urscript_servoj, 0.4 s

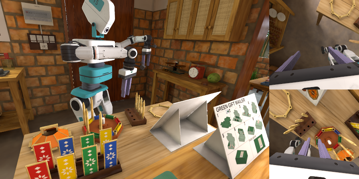R joints 97 45 -93 97 -80 95 57, 456 -218 214, -10 0 -100, -7 -100 0, 34. L joints -15 109 30 117 -68 94 -145, 350 375 300, 0 0 -100, 0 -100 0, 128. Torso joints 369. Base. Camera 837 -899 538, -40 85 -35, 90 44 6
servoj([1.6995, 0.7771, -1.6272, 1.6932, -1.3940, 1.6500, 0.9926]) # right
rq_move(186) # right
servoj([-0.2629, 1.8938, 0.5184, 2.0495, -1.1850, 1.6320, -2.5257]) # left
rq_move(0) # left
set_torso([0.369])
set_base([0.000, 0.000, 0.0000])

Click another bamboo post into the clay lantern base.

servoj([1.6931, 0.5266, -1.6571, 1.3545, -1.4404, 1.5818, 0.9881]) # right
servoj([-0.2626, 1.8935, 0.5187, 2.0488, -1.1835, 1.6326, -2.5263]) # left
